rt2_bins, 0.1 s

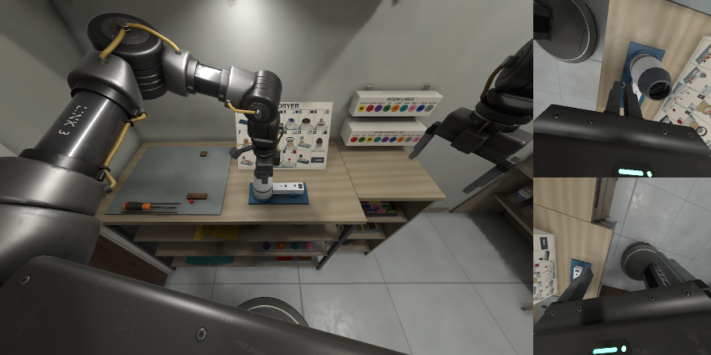R 485 -310 341, 0 0 -100, -73 -69 0, 110. L 507 106 177, 0 0 -100, 98 22 0, 8. Base. Camera 126 16 640, 64 14 -76, 21 -98 0

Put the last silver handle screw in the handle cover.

0 128 128 128 128 128 128 0 140 120 124 128 128 128 239 128 128 128
